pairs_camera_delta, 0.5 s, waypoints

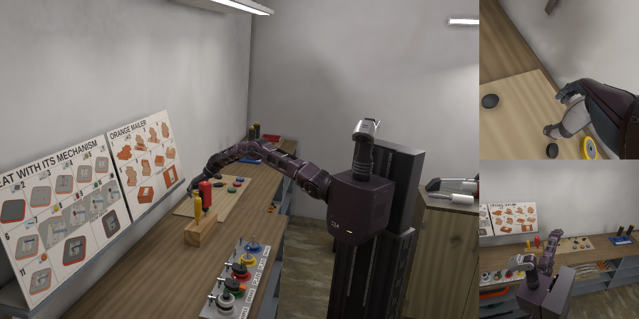R -205 176 1817, -4 94 33, -100 -2 -7, 52, tips 12 7 104, 20 72 105, 5 72 105, -8 34 55, -18 33 50. Base. Camera 817, 4 -95 -32

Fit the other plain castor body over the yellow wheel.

position x=+0 y=+0 z=+0 rotation rx=-0.1 ry=+0.0 rz=+0.1 grip=+1 thumb thumb_x=+0 thumb_y=+0 thumb_z=+0 index index_x=+0 index_y=+0 index_z=+0 middle middle_x=+0 middle_y=+0 middle_z=+0 ring ring_x=+0 ring_y=+0 ring_z=+0 little little_x=+0 little_y=+0 little_z=+0 | base forward=-102 left=-83 turn_left=+0.0
